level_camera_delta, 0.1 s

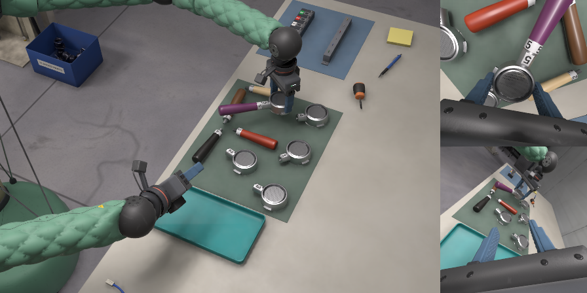R -108 1097 840, 50 34 80, 65 -76 -8, 54. L 134 1216 1191, -1 100 0, -44 0 90, 69. Camera 1291, -3 77 64, 100 3 0

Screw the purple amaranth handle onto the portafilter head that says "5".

R500500500475482458500 L501532501500501500490
